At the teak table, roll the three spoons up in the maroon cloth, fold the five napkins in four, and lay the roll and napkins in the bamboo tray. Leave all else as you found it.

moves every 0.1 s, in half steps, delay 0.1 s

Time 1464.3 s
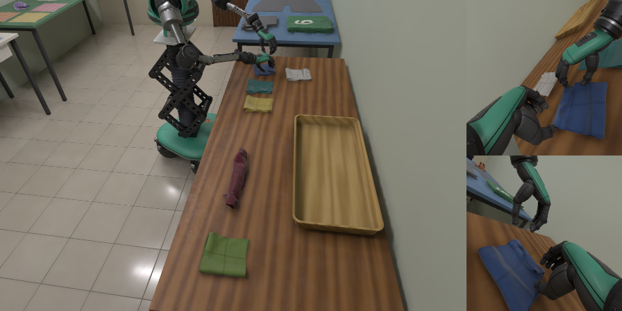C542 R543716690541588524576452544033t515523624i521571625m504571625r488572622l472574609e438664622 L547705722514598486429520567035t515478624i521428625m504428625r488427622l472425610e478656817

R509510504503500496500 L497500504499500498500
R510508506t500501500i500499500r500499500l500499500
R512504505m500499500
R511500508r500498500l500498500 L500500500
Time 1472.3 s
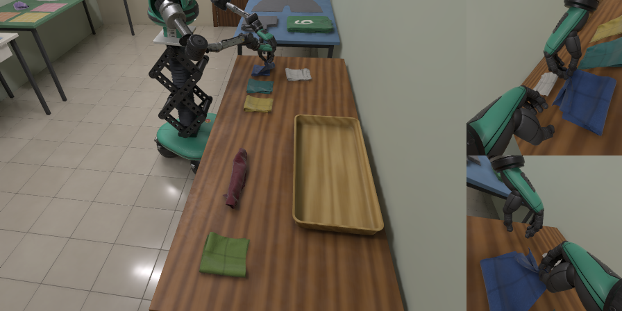C542 R542704692519598510586479547000t515544621i521557624m504557624r488554622l472555609e451651618 L546705723515598486429521567035t515478624i521428625m504428625r488427622l472425610e477655818

R489488501
R487484500
R483482502
R480480501
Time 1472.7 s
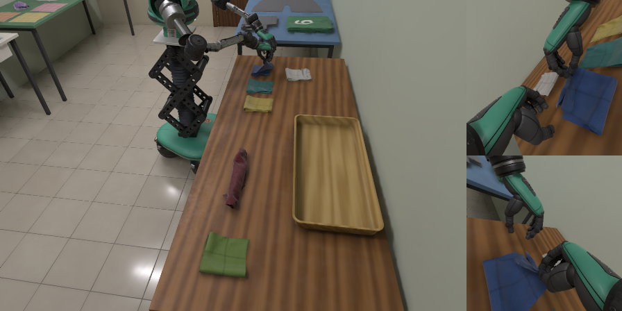C542 R540702692519598510586479547000t515544621i521557624m504557624r488554622l472555609e450651617 L546705723515598485429521567035t515478624i521428625m504428625r488427622l472425610e477655818

R479482502501500497500
R479484502
R479488502
R477488503502500499500
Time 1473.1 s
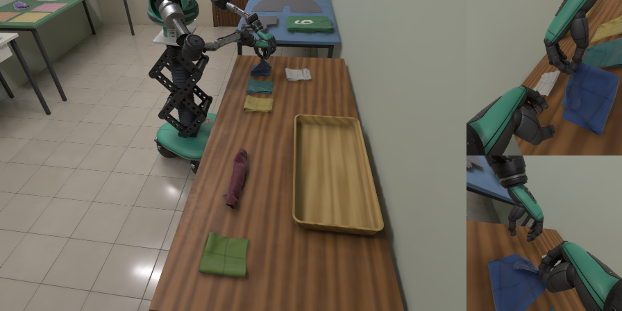C542 R536699692520597510586477547000t515544621i521557624m504557624r488554622l472555609e447650615 L546705723515598485429521567035t515478624i521428625m504428625r488427622l472425610e477655818

R472490503
R471490501503500496500
R472492503
R475494504
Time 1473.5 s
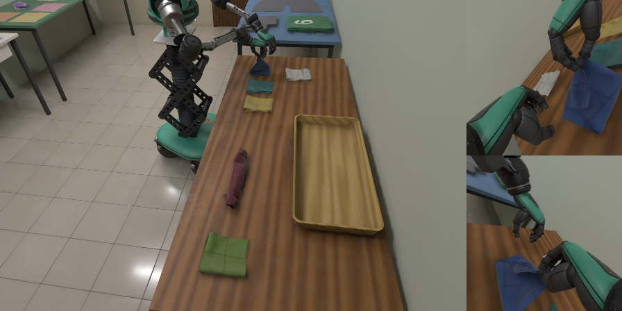C542 R531697693521597511585476546000t515544621i521557624m504557624r488554622l472555609e444650613 L546705723515598485429521567035t515478624i521428625m504428625r488427622l472425610e477655818

R481494503502500499500
R487496500
hold
hold
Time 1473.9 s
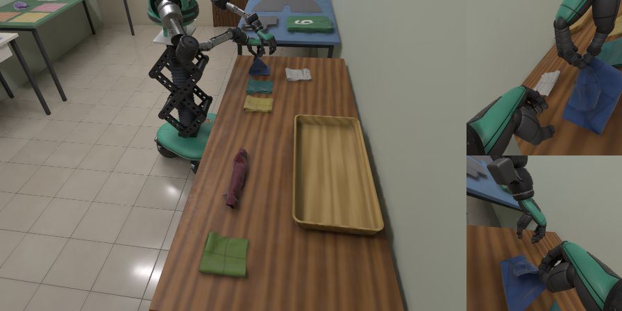C542 R527696693522597512585474546000t515544621i521557624m504557624r488554622l472555609e441649611 L546705723515598485429521567035t515478624i521428625m504428625r488427622l472425610e477655818

hold
hold
R500502500501500497500
R498504496
R498508492502500495500
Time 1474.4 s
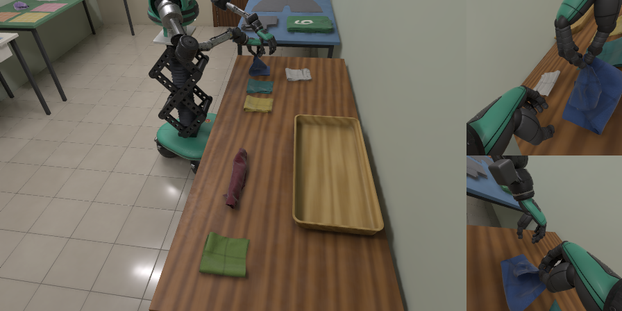C542 R527696693523597513585474546000t515544621i521557624m504557624r488554622l472555609e441650611 L546705723515598486429521567035t515478624i521428625m504428625r488427622l472425610e477655818

R499510489504502491500
R500516487506502490500
R499516485506502490500
R500516487504502491500
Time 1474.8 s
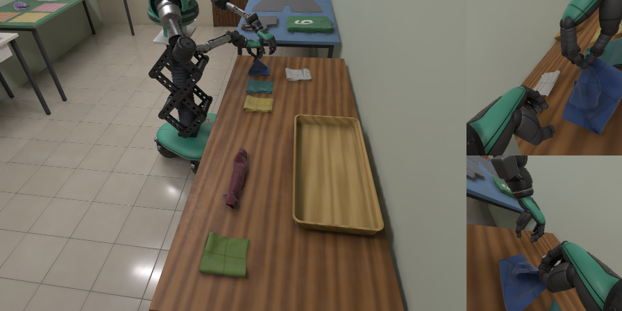C542 R527698691528595515584468545000t515544621i521557624m504557624r488554622l472555609e437651610 L546705723515598485429521567035t515478624i521428625m504428625r488427622l472425610e477655818

R497516490504502491500
R497518490504502491500
R495518491504500491500
R495518491503500492500
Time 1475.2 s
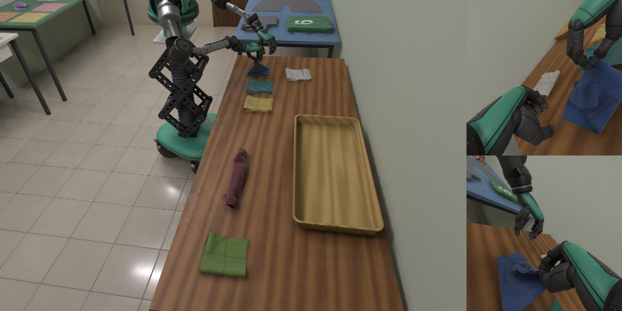C542 R527701689534592518582462542000t515544621i521557624m504557624r488554622l472555609e433652610 L546705723515598485429521567035t515478624i521428625m504428625r488427622l472425610e477655818

R494520492503502494500
R494522492505502493500
R493520495504502491500
R493518495503502492500
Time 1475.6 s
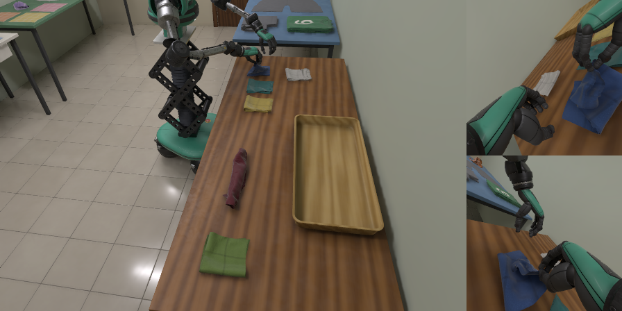C542 R526705687539590520580456541000t515544621i521557624m504557624r488554622l472555609e428655611 L546705723515598485429521567035t515478624i521428625m504428625r488427622l472425610e477655818

R494516497503502494500e484510504
R495512496e490506503
R496508497501500497500
hold
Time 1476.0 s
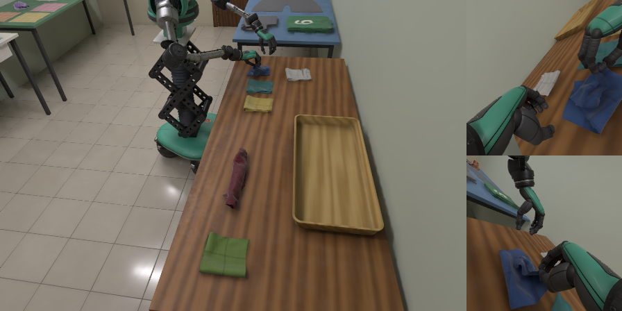C542 R525708686543588521579452539000t515544621i521557624m504557624r488554622l472555609e425658612 L546705723515598485429521567035t515478624i521428625m504428625r488427622l472425610e477655818

hold
R500500500
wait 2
R496498500
R492496502
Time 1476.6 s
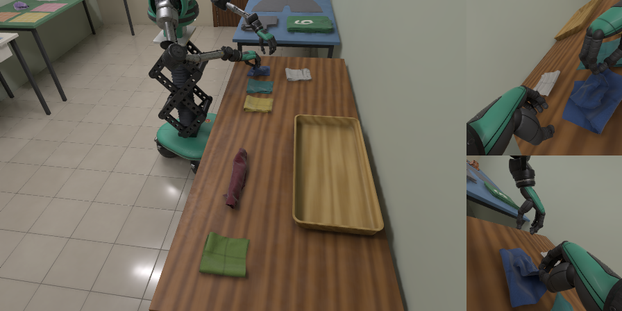C542 R525709686544587521578452539000t515544621i521557624m504557624r488554622l472555609e424659612 L546705723515598486429521567035t515478624i521428625m504428625r488427622l472425610e477655818

R486494503
R479492504
R473492505
R471492506
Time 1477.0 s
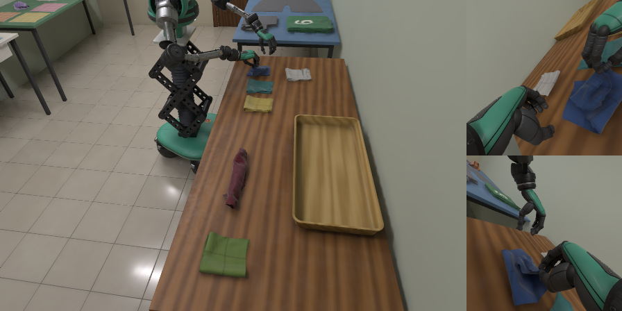C542 R523708687543588521578452539000t515544621i521557624m504557624r488554622l472555609e422658611 L546705723515598485429521567035t515478624i521428625m504428625r488427622l472425610e477655818

R471496506
R473496505
R471498506
R471500506
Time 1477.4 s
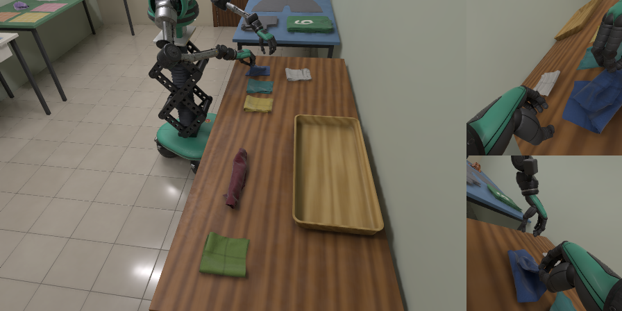C542 R517707688544587521578451539000t515544621i521557624m504557624r488554622l472555609e418658611 L546705723515598485429521567035t515478624i521428625m504428625r488427622l472425610e477655818

R469502505502500499500
R469502505
R469502505
R473502505
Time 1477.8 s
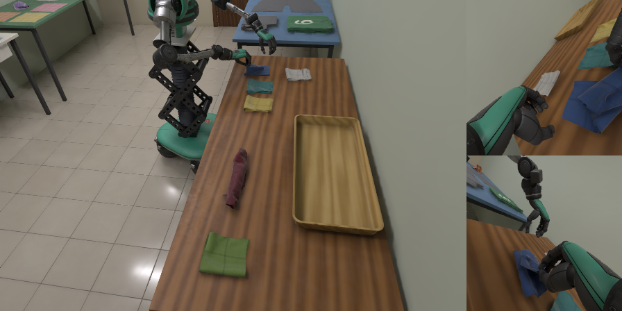C542 R511707689544587522578451539000t515544621i521557624m504557624r488554622l472555609e413658610 L546705723515598485429521567035t515478624i521428625m504428625r488427622l472425610e477655818

R479502504501500497500
R486502503
R492502502
hold
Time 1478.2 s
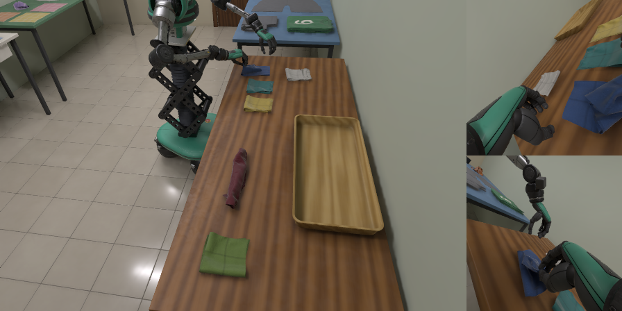C542 R507707690545586522577450539000t515544621i521557624m504557624r488554622l472555609e408658611 L546705723515598485429521567035t515478624i521428625m504428625r488427622l472425610e477655818

hold
hold
R498500501 L491500500499500498500t500501500
R496500500 L480498501496500497500t500502500i500499500m500499500r500499500l500499500
R489500501 L464498501495500496500
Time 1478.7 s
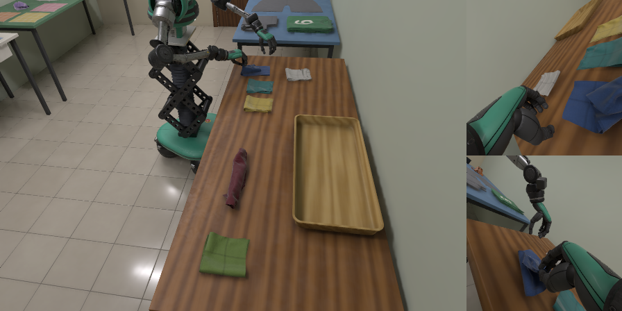C542 R506708690545586522577450539000t515544621i521557624m504557624r488554622l472555609e408658611 L546705723515598485429521567035t515478624i521428625m504428625r488427622l472425610e477656819

R485500501 L453498500495500494500i500499500m500498500l500498500
R483500502 L443500498493500490500i500499500m500499500
R483500502 L438498498491500491500t500501500i500499500m500499500r500499500
R481500503 L440498497491500491500i500499500
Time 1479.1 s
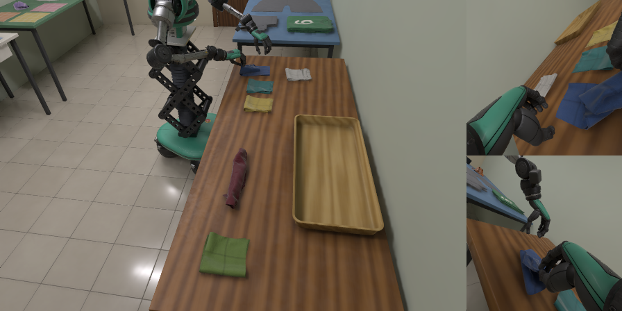C542 R504708690545586522577450539000t515544621i521557624m504557624r488554622l472555609e406658611 L538705723520596481430527566038t515480624i521427625m504426625r487426622l472424610e471658823

R481500503 L442500497492500493500t500502500i500499500m500499500r500498500l500499500
R483500502e494494497 L447504494492500493500i500499500
R486500503e495494496 L450506490495500494500i500499500m500499500l500498500
R489502501e495496498 L452508489495500494500i500499500m500499500
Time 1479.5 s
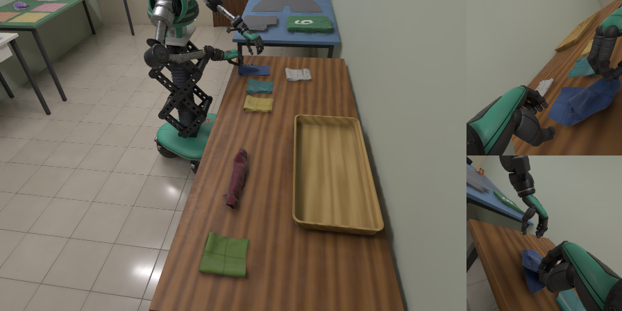C542 R500708691545586522577450539000t515544621i521557624m504557624r488554622l472555609e403657611 L526705722525594476432535564041t515481624i521426625m504426625r487425622l472423610e462661827

R492500502 L452510487495500494500t500501500i500498500m500498500r500499500
R496500500 L451516485495500494500i500499500m500499500
L455516483495500496500t500502500i500499500m500499500r500498500l500499500e469520496
L463518485495500496500
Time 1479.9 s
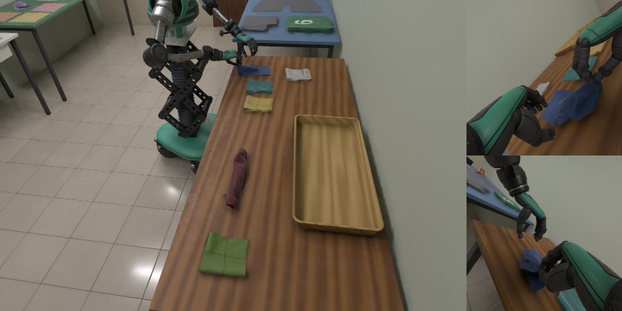C542 R498708691545586522577450539000t515544621i521557624m504557624r488554622l472555609e402656611 L517707719529591472433541563043t515482624i521424625m504424625r487424622l472422610e454665827

R500500500 L471518488495502496500
L476520488
L480520488496500497500
L484522490
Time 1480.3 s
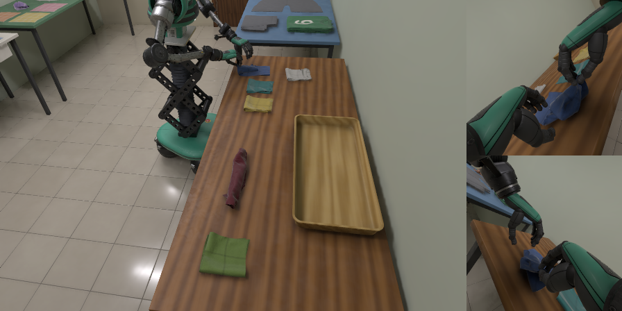C542 R498708691545586522577450539000t515544621i521557624m504557624r488554622l472555609e402656611 L510710716532590469435544562045t515483624i521424625m504424625r487422622l472421610e449669826

L486522491498500496500
L491518491498500496500
L493514495
hold
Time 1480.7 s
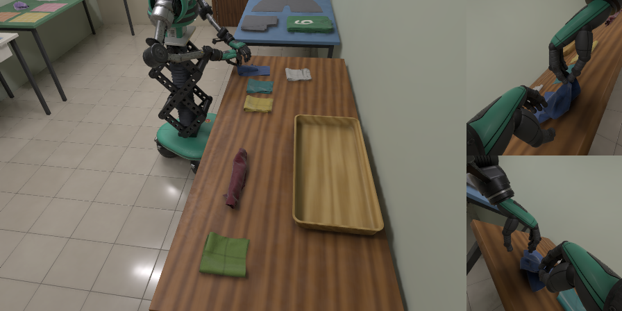C542 R498708691545586522577450539000t515544621i521557624m504557624r488554622l472555609e402656611 L508714714534589468436546561045t515483624i521424625m504424625r487422622l472421610e445672824

hold
hold
R500498500 L502502499499502498500t500499500r500501500
R501496502 L504502500t500498500m500501500l500501500
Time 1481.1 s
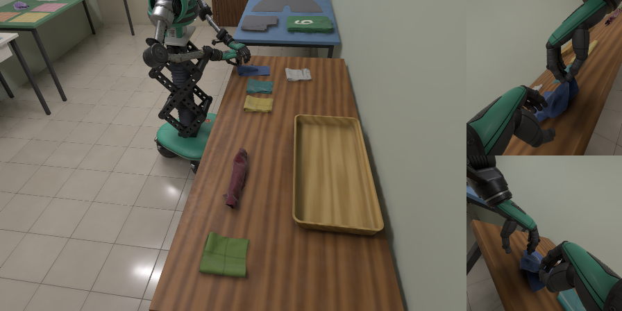C542 R498708691545586522577450539000t515544621i521557624m504557624r488554622l472555609e402656611 L507715714534588468436547561045t515483624i521424625m504424625r487422622l472421610e444673823

R503490501499500503500 L508504498499504498500t500499500i500501500
R503488501 L512506496497506499500r500501500
R504486500499500503500 L512508496497508499500
R504486500499500503500 L512508496497510499500r500501500l500501500
